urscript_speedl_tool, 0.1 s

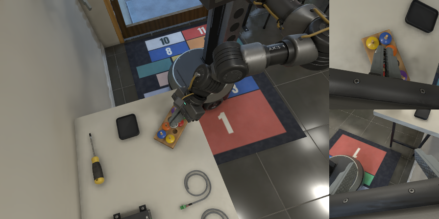R -319 501 777, 52 60 -61, -64 -20 -74, 110. L -23 625 261, -53 80 -28, -47 0 88, 5. Camera 733, -8 89 44, 100 9 0

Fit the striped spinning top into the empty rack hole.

speedl(in_tool([0.000, 0.000, 0.000, 0.00, 0.00, 0.00]), a=5) # right
rq_move(0) # right
speedl(in_tool([0.003, -0.008, 0.005, 0.00, 0.00, 0.00]), a=5) # left
rq_move(245) # left
